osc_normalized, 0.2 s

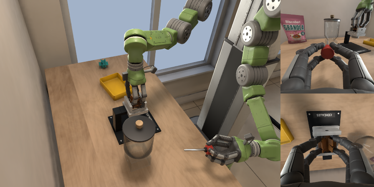R 560 57 929, 0 9 -100, 3 100 9, 28, tips 18 -22 146, 18 22 147, -18 22 146, -18 -22 147. L 389 363 869, 93 -36 0, -36 -93 0, 10, tips 20 13 145, 18 -13 146, -18 -10 145, -18 12 145. Base. Camera 848 670 1559, -34 -67 -66, -91 41 5

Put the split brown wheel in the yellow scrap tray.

[0.000, 0.000, 0.000, 0.000, 0.000, 0.000, 0.63, 0.000, 0.010, -0.005, 0.000, -0.020, -0.008, 0.000, -0.020, -0.008, 0.000, 0.022, -0.008, 0.000, 0.000, 0.000, 0.000, 0.000, 0.000, 1.00, 0.000, 0.000, 0.000, 0.000, 0.000, 0.000, 0.000, 0.000, 0.000, 0.000, 0.000, 0.000, 0.000, 0.000, 0.000]
